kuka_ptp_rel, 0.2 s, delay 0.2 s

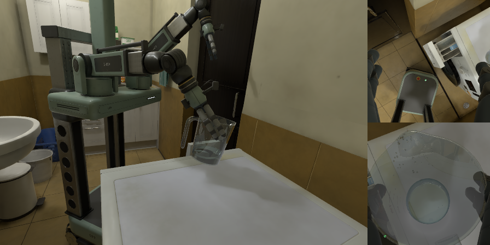R joints 17 95 58 22 -65 45, 642 -267 167, 56 18 -81, 39 -92 7, 116, tips 0 -69 146, 12 68 148, -12 59 148. L joints -2 130 81 1 -109 108, 520 147 423, 36 -2 -93, 24 -96 12, 126, tips 0 75 145, 12 -74 147, -12 -74 147. Torso joints 667. Camera 743 -829 350, -33 90 -29, 93 37 7

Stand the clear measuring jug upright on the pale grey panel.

R: PTP_REL {A1 3.80, A2 -2.08, A3 27.4, A4 5.74, A5 0.65, A6 -5.95}
R: GRIP(100.8)
